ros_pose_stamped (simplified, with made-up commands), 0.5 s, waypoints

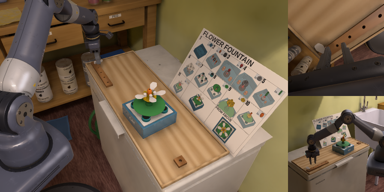R 622 192 69, 3 -7 -100, -76 -65 2, 28. Base. Camera -121 -560 746, 63 40 -67, 54 -84 0
pose: {position: {x: 0.6224, y: 0.1919, z: 0.0688}, orientation: {x: 0.908, y: -0.417, z: 0.030, w: 0.023}}
gripper: {position: 0.0284}
base: {forward: 0.0000, left: 0.0000, turn_left: 0.000}

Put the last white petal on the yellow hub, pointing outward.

pose: {position: {x: 0.6432, y: 0.2353, z: 0.0576}, orientation: {x: 0.954, y: -0.299, z: 0.023, w: 0.016}}
base: {forward: 0.0001, left: 0.0001, turn_left: 0.000}
